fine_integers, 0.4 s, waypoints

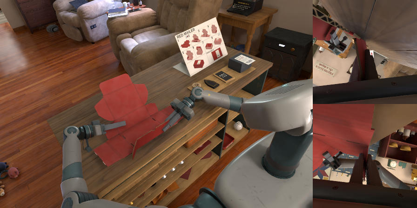R 586 -10 60, -9 95 -30, -99 -12 -8, 8. L 729 150 81, 1 -94 -33, 79 21 -57, 3. Base. Camera -35 338 863, 66 -35 -66, -54 -83 -10
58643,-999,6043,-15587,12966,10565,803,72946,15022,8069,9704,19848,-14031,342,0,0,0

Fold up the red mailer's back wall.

58676,-540,4635,-16183,13679,10459,517,71636,15389,6513,11813,16765,-11752,486,-5,-6,1
